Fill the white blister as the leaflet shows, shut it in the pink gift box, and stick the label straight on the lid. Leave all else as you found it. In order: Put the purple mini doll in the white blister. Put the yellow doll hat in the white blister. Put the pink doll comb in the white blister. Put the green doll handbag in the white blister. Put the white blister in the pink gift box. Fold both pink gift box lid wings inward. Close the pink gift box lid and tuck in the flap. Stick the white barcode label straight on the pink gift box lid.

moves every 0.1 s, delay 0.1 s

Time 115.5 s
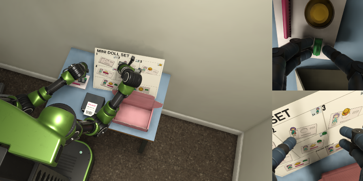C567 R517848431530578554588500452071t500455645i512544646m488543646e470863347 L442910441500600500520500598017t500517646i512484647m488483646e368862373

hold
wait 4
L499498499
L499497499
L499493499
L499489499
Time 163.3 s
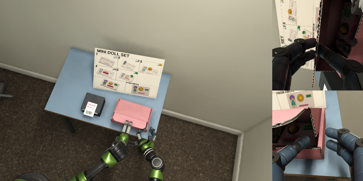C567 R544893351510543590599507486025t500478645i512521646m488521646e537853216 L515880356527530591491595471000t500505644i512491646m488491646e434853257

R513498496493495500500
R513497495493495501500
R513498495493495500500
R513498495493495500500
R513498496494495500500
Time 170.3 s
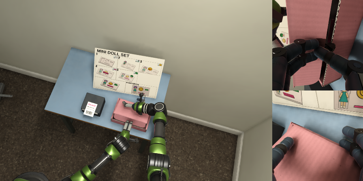C567 R520897396459575552591533524078t500451645i512548646m488544646e548826292 L516895360525547585486588455000t500502639i512494642m488495642e440853262

Rm500496500 Li500489505
Rm500497501 Li500491503m500492502
Li500492502
Rm500498500 Lm500495501
Rm500498500 Lm500497501
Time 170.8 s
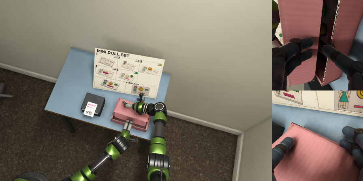C567 R520897396459575552591533524079t500451645i512548646m488545647e548826292 L516895360525547584486588455015t500517645i512484646m488484646e440853262

Lm500498501
Rm500498500
Rm500499500 L500499502i500497502m500499501
R498502498500501500500 L499499502499500500500m500500501
R498503498500501499500m500499500 L499500503497500500500i500498501
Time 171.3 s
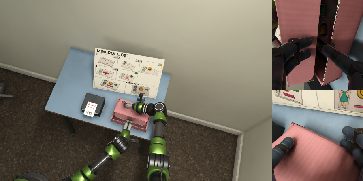C567 R520897396459575552591533524079t500451645i512548646m488546647e548827292 L516895360525547585486588455018t500517645i512482647m488482647e440853262

R497505499500502497500m500499500 L498501504496500501500m500501500
R497507500500502496500m500501500 L498501504495500501500i500499501m500501500
R497508500500502495500 L497502503496500501500i500499501m500501500
R497508499500502495500t500501500 L497502501497500501500i500499501m500501500
R496508497499502494500m500501500 L498502500
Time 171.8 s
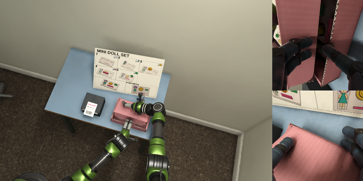C567 R519898396463576554593530522080t500450645i512548646m488546647e547827291 L516896360525552582485586451016t500517645i512484647m488484647e442852264

R496508497499501494500t500502501 L498501499
R496508497499500494500t500503501m500501500 L499500499
R497509497500500495500 L499500499i500496501m500498500
R497509497500500495500m500501500 L499500499
R497510496499500494500t500503501 L499499498i500495501
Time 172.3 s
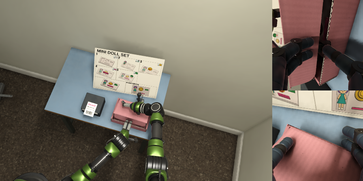C567 R519898397467577555594525521081t500449645i512548646m488547647e545829290 L515896359525553581484585449014t500517645i512485647m488486646e441852264

R497510496499500494500t500504501 L498498496m500497501
R497509497499500493500 L497497494i500494501
R497510497500501493500 L497496492
R497509498500501493500 L496495489i500499500m500499500
R497509497500501493500t500505500 L495493486i500502500m500501500
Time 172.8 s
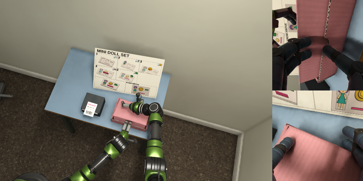C567 R518899397471578555596521521081t500450645i512548646m488548647e544830288 L514896357525553581485585449018t500517645i512481647m488483647e440853262

R498507498500501493500 L494492484i500503499
R498508497499501494500m500499499 L493490483
R498508498499501495500 L494490484
R499507498499501495500t500505501 L495492487i500501500
R499506498m500498500 L497494492
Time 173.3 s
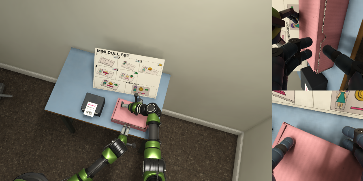C567 R518900396476580556597515520081t500451645i512548646m488549646e543831287 L512893351525553581485585449016t500517645i512483647m488484647e436853258

R499506498500501497500
Rm500498501 L499499498
Rt500504501
Rm500497501
hold
Rm500496501
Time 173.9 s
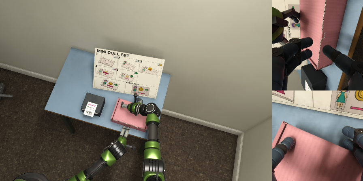C567 R518900396478580556597513520080t500451646i512548646m488549647e542832287 L512891348525553581485585449016t500517645i512484647m488484647e434853257

hold
hold
Rm500496500 L500500501
Rm500495500
hold
Rt500504500 L499500500
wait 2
R499504498t500501500i500503500m500499500 L494500501501500500500t500501500i500499500m500499500
R500503499t500500501 L488501503502500499500
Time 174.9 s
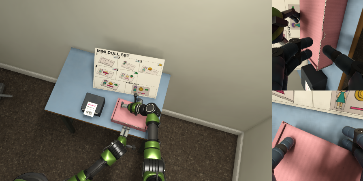C567 R518900396478580556597513520080t500451645i512548646m488548646e542832287 L512891349525553581485585449016t500517645i512484647m488484647e435853257

R500500499m500500501 L476502506503500499500t500501500
R500496499t500499500 L465503509505500498500
R499492500t500499500m500501500 L454505511506500498500
R499487501m500501500 L447506513507500498500
R500484501t500499500 L443506513508499498500
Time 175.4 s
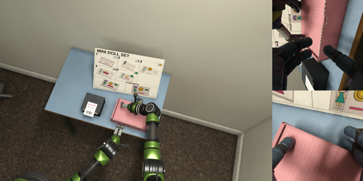C567 R518900396478580555597512520083t500450646i512550646m488549647e542832286 L501893352526549584486587453018t500518646i512483647m488483647e428853251

R501484500t500499500m500502500 L442506513508499497500
R501485500499501500500 L442506513508499497500
R501485499497502501500t500503499i500495500m500497499 L442507514508499498500
R501485498494503503500t500511499i500488500m500489499 L443507514509499498500
R502485496492505504500t500511500i500488500m500489500 L443507514509499498500
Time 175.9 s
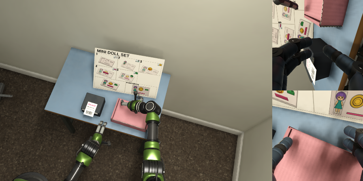C567 R518894397479581555597512519085t500449646i512550646m488551647e542833285 L478895357527539588489592462018t500518646i512483647m488483647e423851238

R502486494488506506500t500512500i500488500m500488500 L447506513508499498500
R502485492486508507500t500512500i500488500m500488500 L453505511507499498500
R502484490483509508500t500512500i500488500m500488500 L464503509
R502482489481511509500t500512500i500488500m500488500 L475502506503499499500
R502481488479512510500t500512500i500488500m500488500 L486501503
